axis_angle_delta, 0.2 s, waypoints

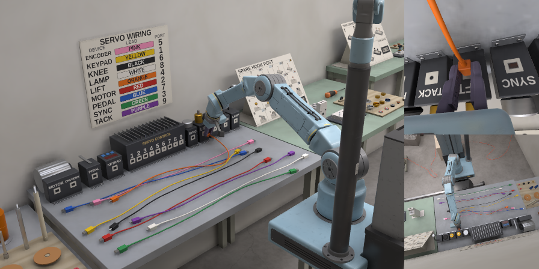R 812 -84 853, 42 0 -91, -1 100 0, 16. Base. Camera -616 1146 1705, 70 -59 -41, -66 -75 -3

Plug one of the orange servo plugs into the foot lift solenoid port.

position: 1.2 -0.1 0.0; rotation: 0.01 -1.00 0.01 1.2; gripper: 0.0
base: 0.0 0.0 0.0
